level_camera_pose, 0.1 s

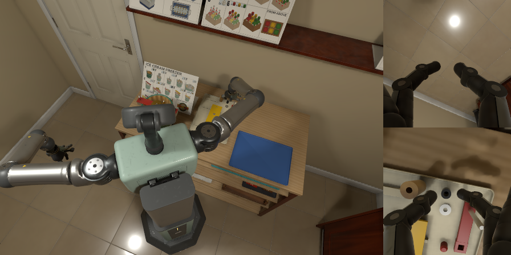R 325 1270 1061, 6 93 36, 100 -3 -9, 29, tips 0 -24 145, 23 96 135, 0 22 146, -23 103 129. L -757 1274 532, -1 100 0, 19 1 -98, 19, tips 0 19 145, 23 -102 129, 0 -17 147, -23 -103 129. Base. Camera 1327, 2 85 53, 100 -3 0
R581817515506593536600497491029t500500500i500500500m500500500r500500500 L311819383499600500519501402019t500500500i500500500m500500500r500500500 B500500500

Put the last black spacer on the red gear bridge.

R581819515506593536600497491029t500499500i500504496 Li500500501r500499499
